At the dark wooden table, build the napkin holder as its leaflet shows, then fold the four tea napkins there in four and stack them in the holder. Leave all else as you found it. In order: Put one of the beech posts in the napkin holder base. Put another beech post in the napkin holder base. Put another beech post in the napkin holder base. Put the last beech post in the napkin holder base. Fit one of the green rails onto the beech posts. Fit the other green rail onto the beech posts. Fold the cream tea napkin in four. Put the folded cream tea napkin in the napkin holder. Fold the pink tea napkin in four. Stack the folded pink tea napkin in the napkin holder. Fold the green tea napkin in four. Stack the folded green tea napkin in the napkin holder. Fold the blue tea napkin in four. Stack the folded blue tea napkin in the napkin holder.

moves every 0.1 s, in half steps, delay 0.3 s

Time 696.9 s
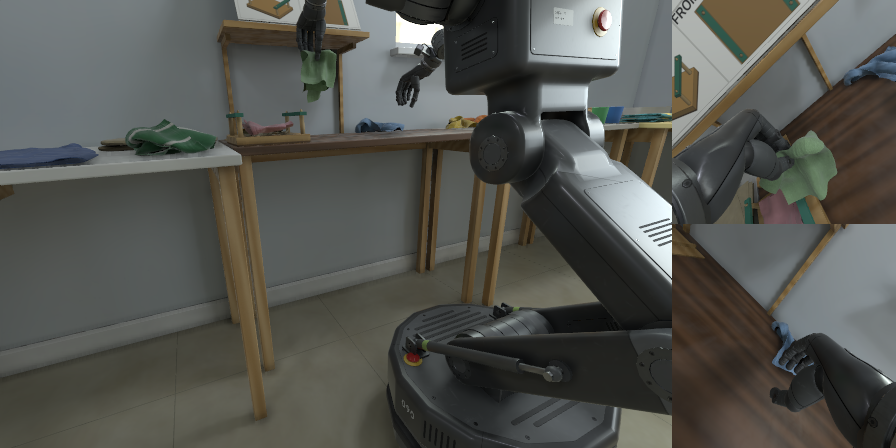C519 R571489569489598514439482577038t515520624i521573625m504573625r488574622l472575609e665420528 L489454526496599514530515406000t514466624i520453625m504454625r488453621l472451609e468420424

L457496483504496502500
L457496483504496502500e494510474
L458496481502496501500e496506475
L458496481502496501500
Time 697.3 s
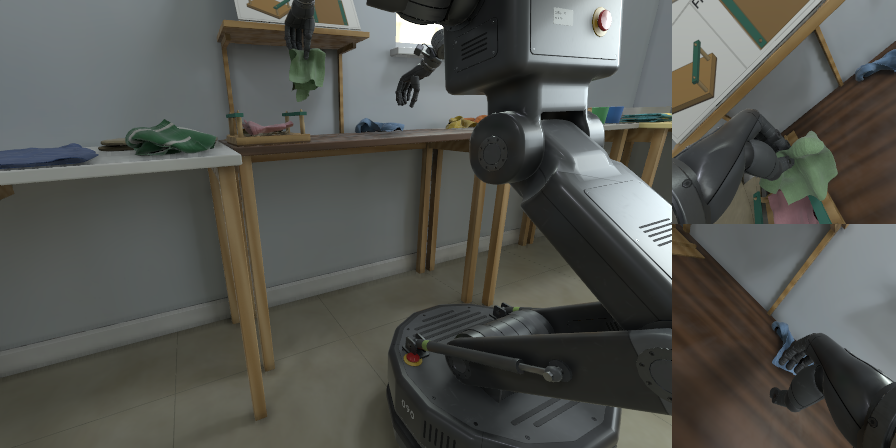C519 R570489569489598514439483577038t515520624i521573625m504573625r488574622l472575609e665421528 L481454522494599516533517407000t514466624i520453625m504454625r488453621l472451609e466423419

L458494481504496502500
L457496483504496500500
L457496483504496500500
L458498484504494502500
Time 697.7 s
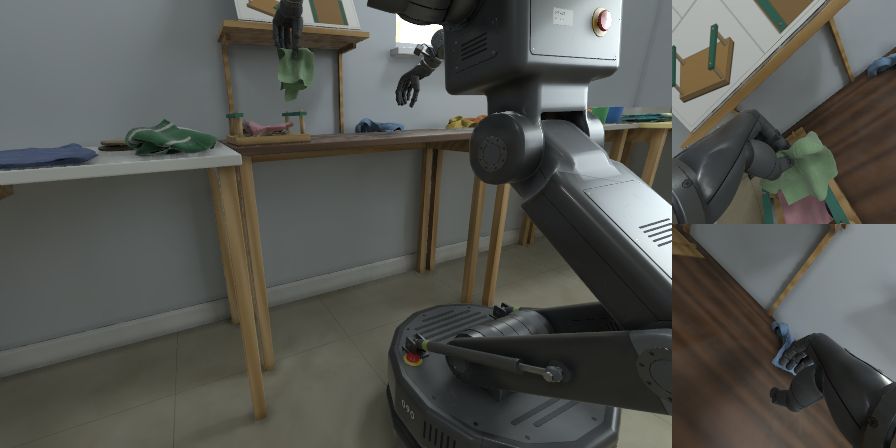C519 R570489569489598514439482577038t515520624i521573625m504573625r488574622l472575609e665421528 L472453519493598517535518408000t514466624i520453625m504454625r488453621l472451609e465425414

L458500484504496502500
L458504484505496503500
L458506484505496503500
L458508486505496503500
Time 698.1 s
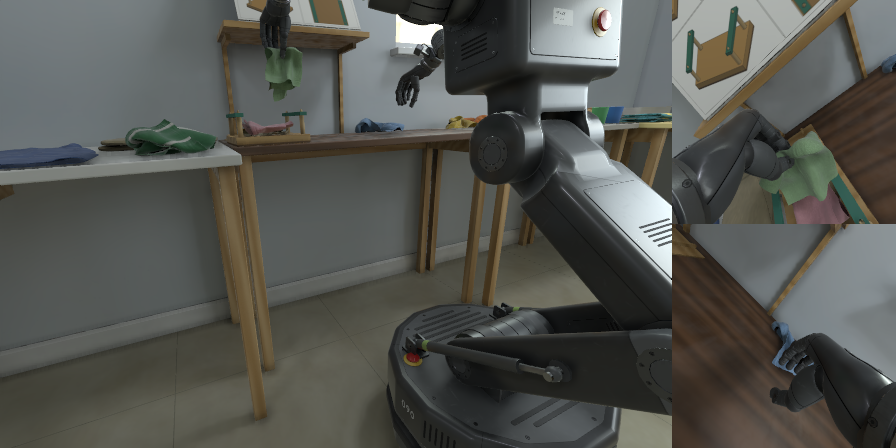C519 R570489569489598514439483577038t515520624i521573625m504573625r488574622l472575609e665421528 L464453516492598519538521410000t514466624i520453625m504454625r488453621l472451609e464428409

L458508486505498503500
L459508487505498503500
L467506489505498503500
L477504492504498502500e500502491
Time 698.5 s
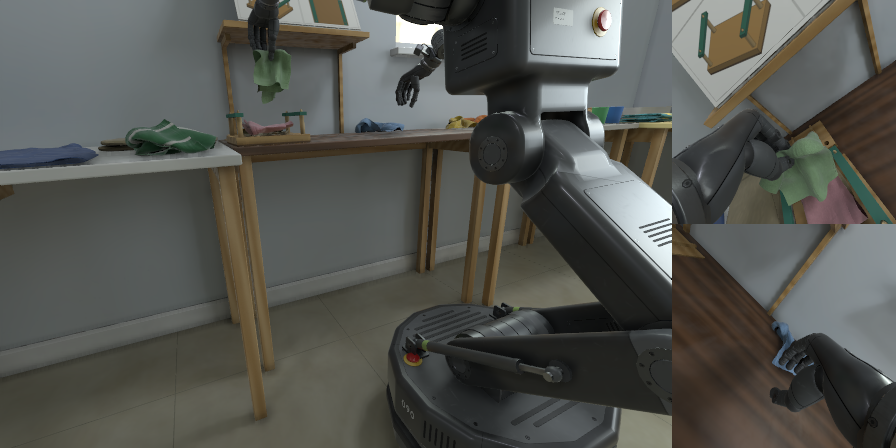C519 R570489569489598514439483577038t515520624i521573625m504573625r488574622l472575609e665421528 L455455514490597522539524411000t514466624i520453625m504454625r488453621l472451609e463431405

L487500495504498502500
hold
hold
hold
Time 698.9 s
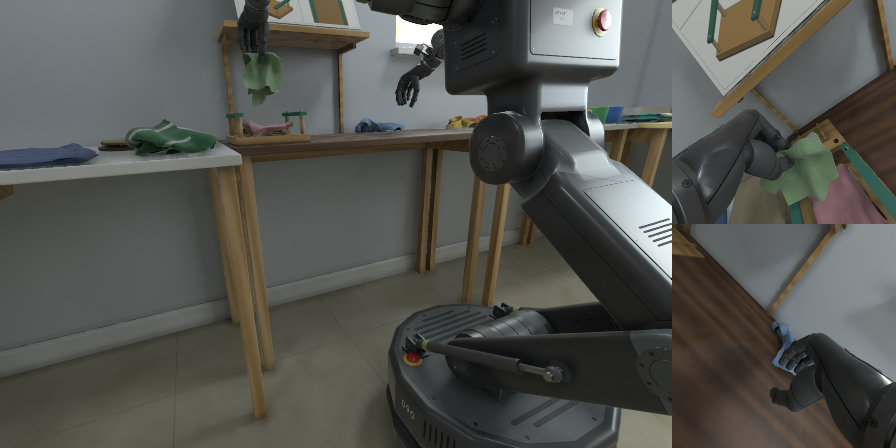C519 R570489569489598514439483577038t515520624i521573625m504573625r488574622l472575609e665421528 L449457512489596525540527412000t514466624i520453625m504454625r488453621l472451609e463434402

hold
hold
L505498498
hold
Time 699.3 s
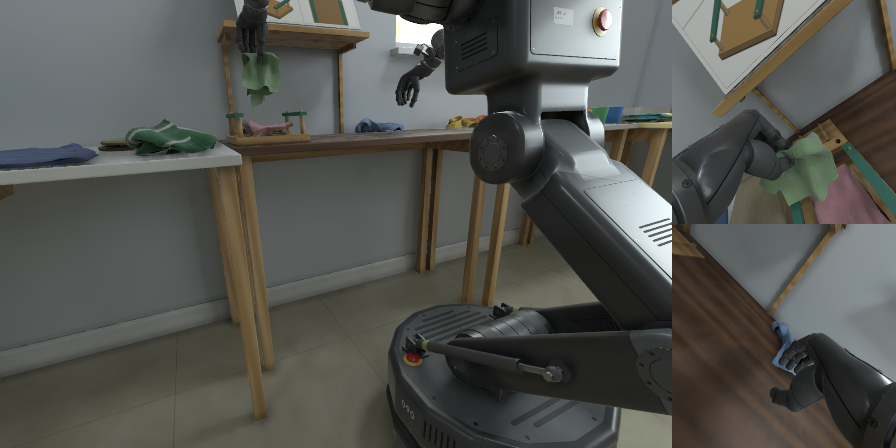C519 R570489569489598514439483577038t515520624i521573625m504573625r488574622l472575609e665420528 L448457512488596526540528413000t514466624i520453625m504454625r488453621l472451609e463433401

L505496498
hold
L504496500
hold
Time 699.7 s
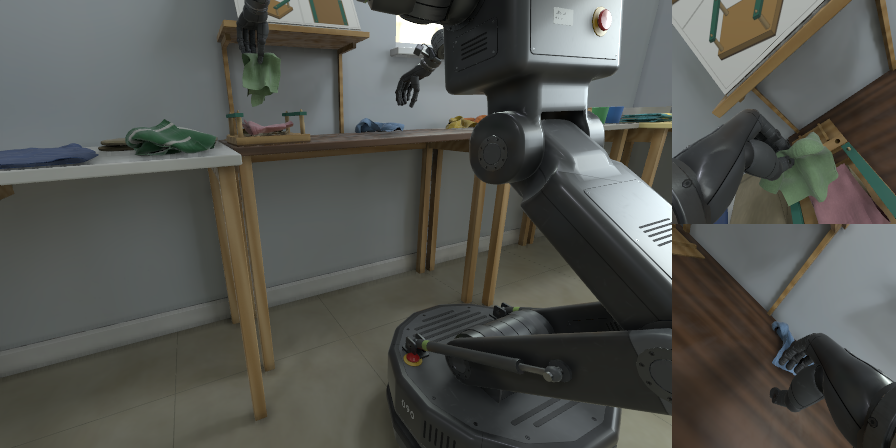C519 R570489569489598514439483577038t515520624i521573625m504573625r488574622l472575609e665420528 L449457512488596526540528413000t514466624i520453625m504454625r488453621l472451609e463433401

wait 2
L501502503502500501500
L499508506505500503500
L496516511510500503500
L495520513513500505500
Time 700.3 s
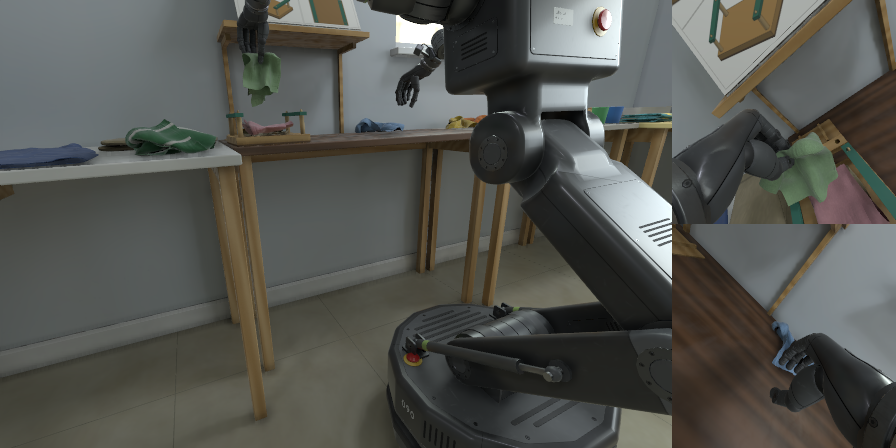C519 R570489569489598514439483577038t515520624i521573625m504573625r488574622l472575609e665420528 L449457512488596526540528413000t514466624i520453625m504454625r488453621l472451609e463433401

L493522517515500506500
L492524519514502508500
L491522520514502508500
L491524520514500508500
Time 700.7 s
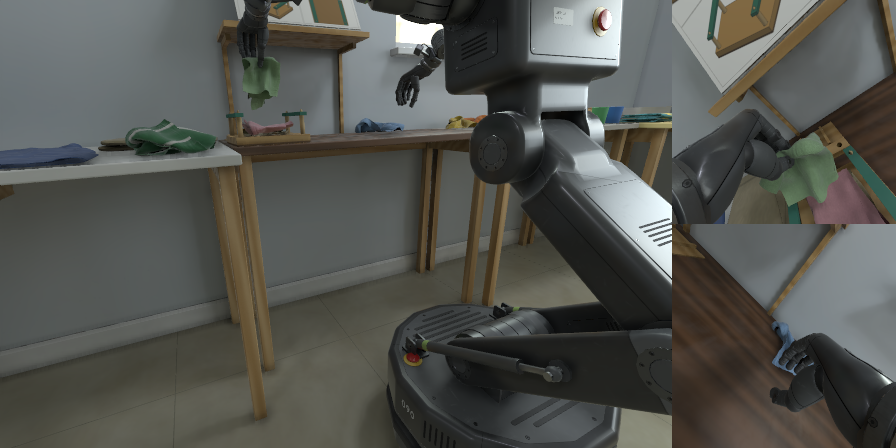C519 R570489569489598514439483577038t515520624i521573625m504573625r488574622l472575609e665420528 L448459515486594530540533414000t514466624i520453625m504454625r488453621l472451609e463435401

L493522521515500506500
L492522523515500506500
L492522523515500506500
L492524523514500508500
